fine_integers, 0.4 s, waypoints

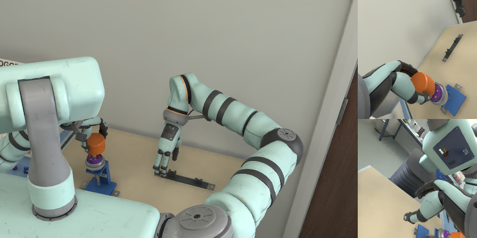R 401 -84 186, -1 2 -100, -97 24 1, 50, tips 12 8 105, 18 70 105, 3 70 106. L 430 135 188, 1 0 -100, -95 30 -1, 49, tips 13 -9 104, 18 -70 105, 3 -71 105. Base. Camera -299 -282 931, 75 19 -63, 25 -97 1
40055,-8415,18610,-19312,24642,341,5018,1244,764,10466,1758,7045,10527,335,7039,10573,43048,13519,18751,-18475,25262,-43,4868,1256,-917,10418,1809,-7017,10549,323,-7073,10502,0,0,0

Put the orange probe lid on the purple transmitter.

40074,-8384,18599,-19312,24644,332,5033,1255,740,10464,1754,7019,10526,338,7055,10574,41807,13577,16758,-19311,24775,57,3409,1371,-3055,10044,1751,-5642,10421,352,-6199,10337,-2,21,3
